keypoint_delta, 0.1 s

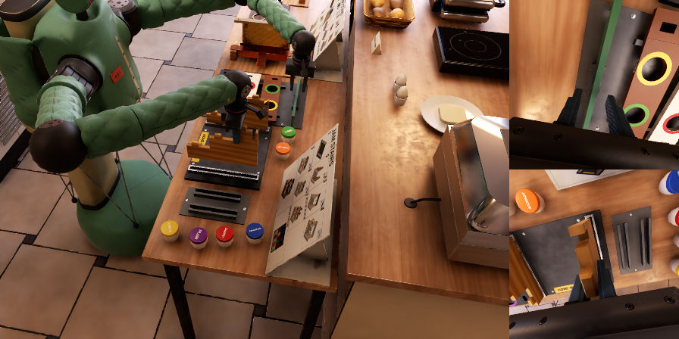R -37 949 972, 0 100 0, -17 0 -99, 12. L 198 1064 1386, 0 100 0, -98 0 17, 38. Base. Camera 1150, 2 75 66, 100 -2 0

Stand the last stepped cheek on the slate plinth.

R501508499498499488502499512 L500500500
